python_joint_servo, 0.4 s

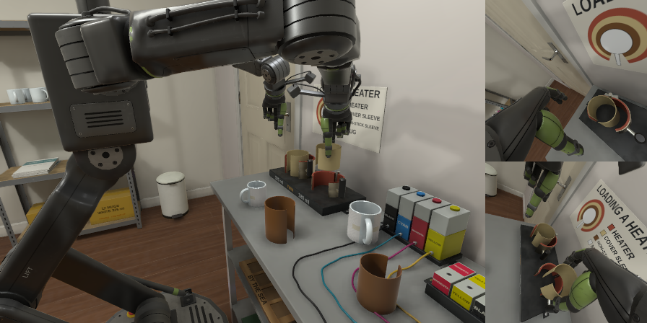R joints 97 37 -110 88 98 -36 -4, 561 -104 174, 2 1 -100, 62 79 2, 63, tips 14 8 124, 24 86 125, 6 85 125, -10 42 57, -22 41 52. L joints 99 14 -108 90 75 -103 139, 511 103 196, 0 0 -100, -41 -91 0, 93, tips 15 7 124, 24 -101 125, 6 -101 125, -10 -40 66, -21 -39 59. Torso joints 385. Base. Camera 100 -707 394, 30 90 -32, 94 -33 -5
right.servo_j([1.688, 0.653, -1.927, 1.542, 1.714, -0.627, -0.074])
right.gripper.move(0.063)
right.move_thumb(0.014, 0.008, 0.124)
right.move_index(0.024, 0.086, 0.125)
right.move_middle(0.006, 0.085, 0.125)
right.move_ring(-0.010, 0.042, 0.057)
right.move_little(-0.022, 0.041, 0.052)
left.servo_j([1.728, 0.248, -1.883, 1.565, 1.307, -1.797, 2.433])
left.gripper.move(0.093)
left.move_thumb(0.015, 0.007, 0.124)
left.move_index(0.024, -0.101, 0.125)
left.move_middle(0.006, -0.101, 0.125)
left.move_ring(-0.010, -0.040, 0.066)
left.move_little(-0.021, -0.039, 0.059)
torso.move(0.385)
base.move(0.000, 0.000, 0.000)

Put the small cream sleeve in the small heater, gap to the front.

right.servo_j([1.484, 0.527, -1.708, 1.251, 1.959, -0.794, -0.676])
right.gripper.move(0.048)
right.move_thumb(0.015, 0.014, 0.124)
right.move_index(0.023, 0.084, 0.126)
right.move_middle(0.006, 0.082, 0.125)
right.move_ring(-0.010, 0.041, 0.057)
left.servo_j([1.729, 0.249, -1.882, 1.569, 1.308, -1.798, 2.435])
left.gripper.move(0.094)
left.move_thumb(0.015, 0.008, 0.124)
left.move_middle(0.006, -0.102, 0.125)
